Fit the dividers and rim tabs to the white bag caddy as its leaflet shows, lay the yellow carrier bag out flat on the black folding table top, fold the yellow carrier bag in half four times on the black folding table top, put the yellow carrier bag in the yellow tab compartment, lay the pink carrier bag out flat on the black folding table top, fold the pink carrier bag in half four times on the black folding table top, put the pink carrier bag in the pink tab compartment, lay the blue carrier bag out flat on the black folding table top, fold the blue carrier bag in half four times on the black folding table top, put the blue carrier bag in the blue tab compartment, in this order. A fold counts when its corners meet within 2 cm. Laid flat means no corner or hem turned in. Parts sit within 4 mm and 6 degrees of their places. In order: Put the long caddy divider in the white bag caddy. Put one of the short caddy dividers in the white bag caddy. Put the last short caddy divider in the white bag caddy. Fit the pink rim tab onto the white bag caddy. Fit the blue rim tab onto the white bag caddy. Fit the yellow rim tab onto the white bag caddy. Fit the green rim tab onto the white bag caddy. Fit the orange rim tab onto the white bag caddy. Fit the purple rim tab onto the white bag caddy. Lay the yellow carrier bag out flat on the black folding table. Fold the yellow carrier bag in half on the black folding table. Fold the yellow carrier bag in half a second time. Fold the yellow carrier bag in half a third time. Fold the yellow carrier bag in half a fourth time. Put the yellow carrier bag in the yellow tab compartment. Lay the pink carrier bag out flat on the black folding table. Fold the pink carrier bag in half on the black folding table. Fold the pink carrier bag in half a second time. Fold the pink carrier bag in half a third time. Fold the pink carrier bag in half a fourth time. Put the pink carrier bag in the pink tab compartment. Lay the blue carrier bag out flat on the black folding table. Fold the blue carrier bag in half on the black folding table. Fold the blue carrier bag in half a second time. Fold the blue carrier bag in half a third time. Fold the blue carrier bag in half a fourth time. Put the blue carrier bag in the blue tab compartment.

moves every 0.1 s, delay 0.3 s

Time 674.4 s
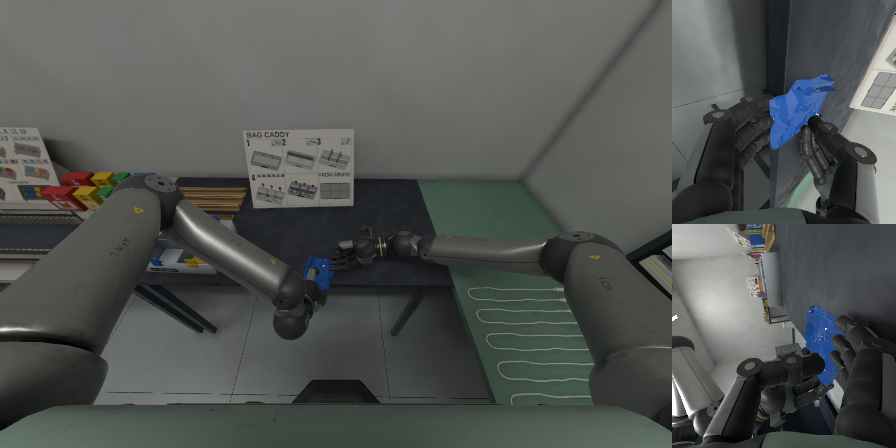C548 R492647353402520499520598500019t500527611i523565647m500564647r477564647e604582305 L483664333513570570500429571035t500536645i523482646m500484646r477484646e420565319 E500549

R500501499i500509498 L501499499t500499499i500501500m500501500r500501500
Ri500509497 Lt500497499i500503500m500504500r500504500
Ri500509497 Lt500498500i500500501m500500501r500500501
Lt500496500m500499500
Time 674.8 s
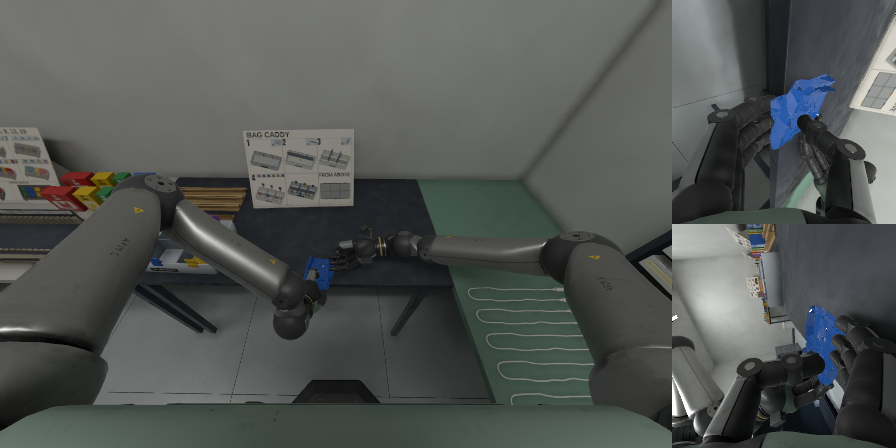C548 R492647353402520499520598500019t500527611i523565647m500564647r477564647e604582305 L483664333513570570500429571022t500525645i523485646m500486646r477485646e420565319 E500549

Lt500496500i500499500m500498500r500499500
Lt500498500i500501500m500501500r500501500
Lt500496501i500503500m500502501r500503500
Ri500509497 Lm500503500
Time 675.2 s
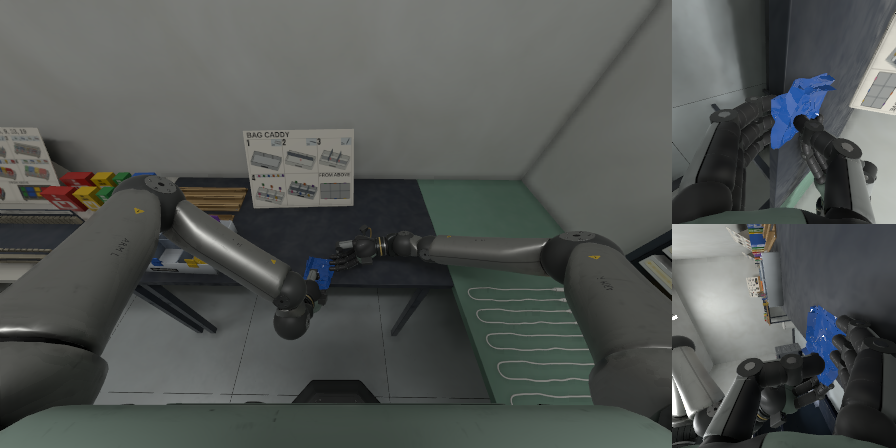C548 R492647353402520499520598500020t500527611i523566647m500565647r477565647e604582306 L483664333513570570499429571015t500519645i523486647m500486646r477486647e420565319 E500549

Ri500509496 Lt500496501i500503500m500504500r500503500
Lt500495500i500504499m500505499
Lt500494499i500505498r500502500
Lt500494499i500506498m500504499
Ri500508499 Lt500495499m500505498
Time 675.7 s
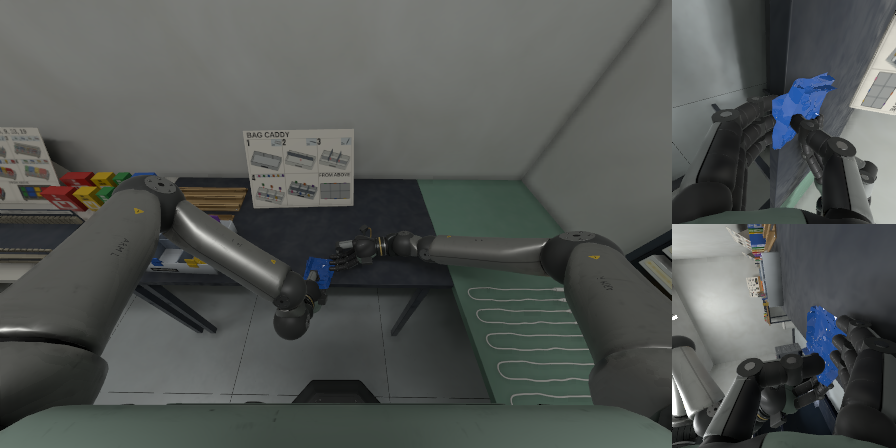C548 R492647353402520499520598500020t500527611i523566646m500565647r477565647e604582306 L483664333513570570499430571009t500515646i523487647m500489647r477489647e419565319 E500549

Ri500505500 Lm500506498
Ri500503501
hold
Ri500504499
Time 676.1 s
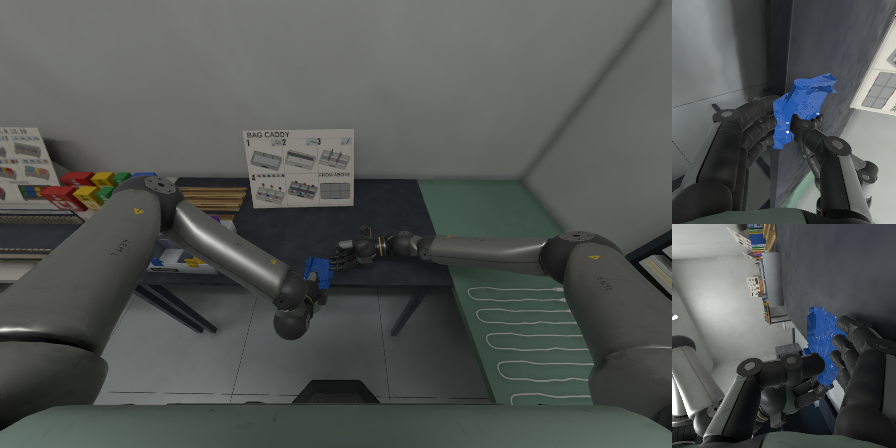C548 R492647353402520499520598501020t500527611i523566646m500565647r477565647e604582306 L483664333513570570499430571001t500510645i523488647m500491647r477490647e419565319 E500549

hold
Ri500505497
Ri500506496 L500499501500500500500
Ri500505496 L500496502497500500500
Ri500506497 L500492504493501500500
Ri500506498 L501489505490501500500e483483499
Ri500505500 L501489507490501500500e480487497
Ri500500502 L501490508490501499500m500505498e485484497
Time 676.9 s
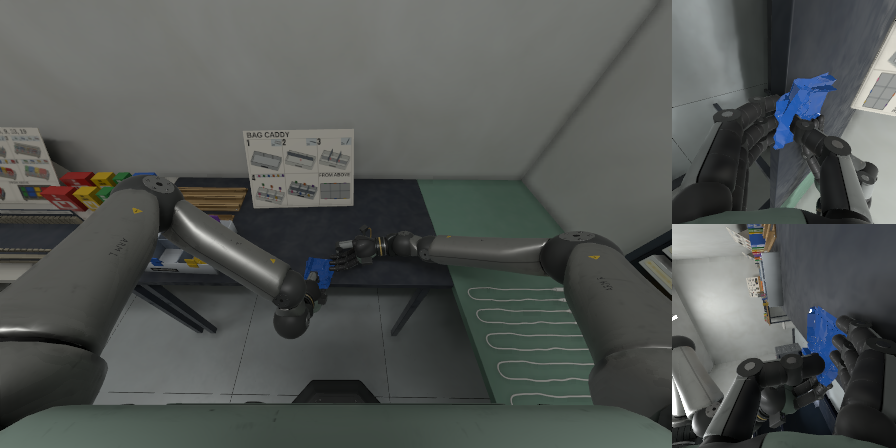C548 R492647353402520499520598500020t500527611i523565646m500564647r477564647e604582306 L483664333513571569499431572001t500510645i523489647m500492647r477490647e418564319 E500549

Ri500497503 L501491508489501499500i500504499
Ri500496503 L501491509487502500500
Ri500498502 L501491509486502500500
Ri500501500 L501491509485501500500
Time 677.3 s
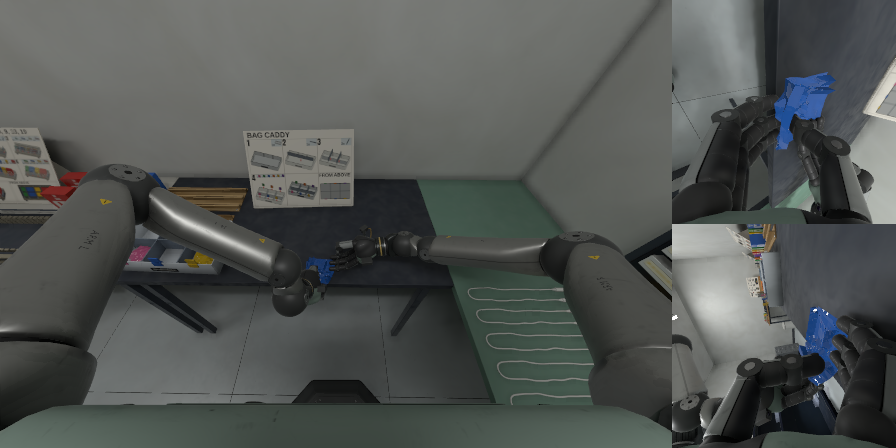C548 R492647353402520499520598500020t500527611i523566646m500565647r477564647e604582306 L483660334514582555500444583000t500510645i523485648m500492647r477490647e412558318 E500549

Ri500502499 L500493508484501500500
Ri500503498 L501494508483501500500
L501495508483502500500
L500496508483502500500
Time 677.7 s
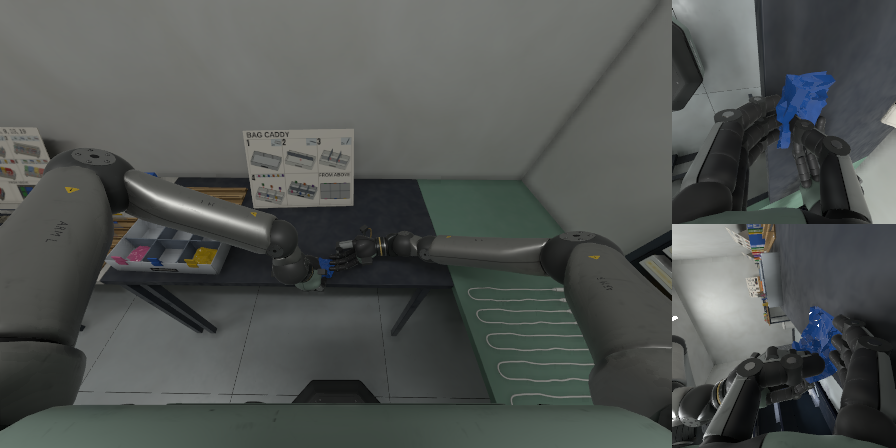C548 R492647353402520499520598500019t500527611i523563649m500564647r477564647e604582305 L483657338515592537501463593000t500510645i523490647m500492646r477490647e408551317 E500549

Ri500504498 L501496508484501500500
Ri500505498 L501497508484501500500
Ri500506497 L501498508484501500500
Ri500507498 L500499508485501500500
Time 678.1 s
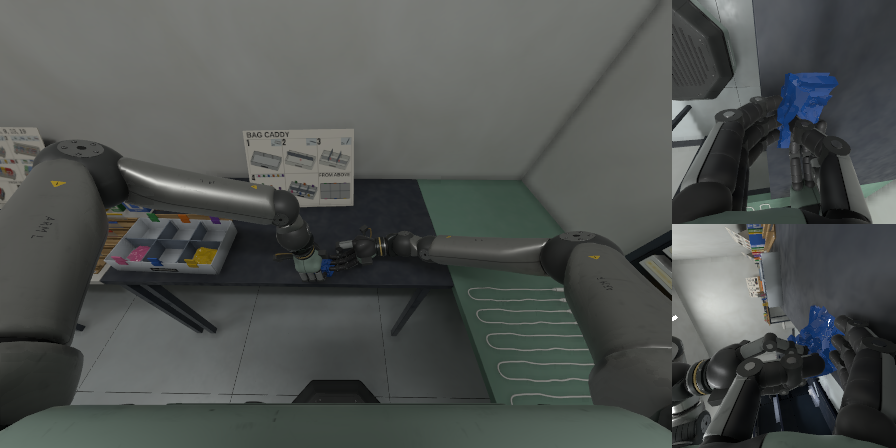C548 R492647353402520499520598500019t500527611i523564647m500564647r477564647e604582305 L484655341516598512503488599000t500510645i523490647m500492646r477490647e409548317 E500549

Ri500508498 L500500508486500500500e523500507
Ri500508498 L500501507487500501500e527501507
L501501507488501501500e529506506
Ri500507499 L500502507488501500500
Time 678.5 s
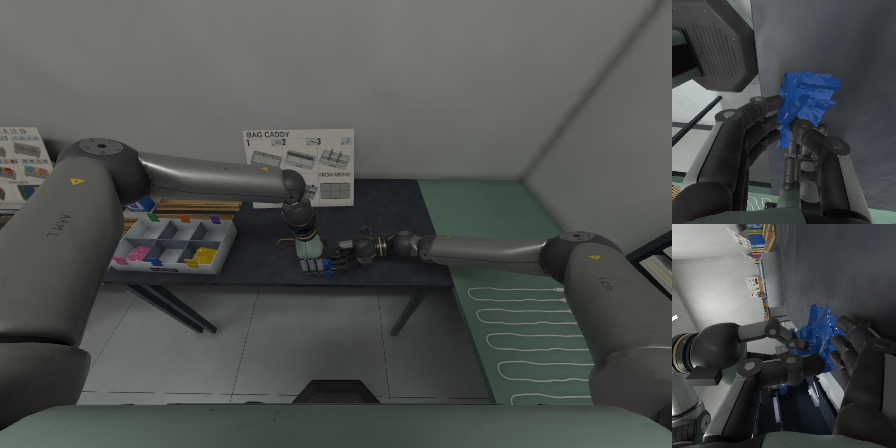C548 R492647353402520499520598500019t500527611i523565646m500564647r477564647e604582305 L484655344516598488504511599000t500510645i523490647m500492646r477490647e415549319 E500549

Ri500506499 L500502507489501500500
L500503506491501501500
L501503505493500500500
L500503504494500500500
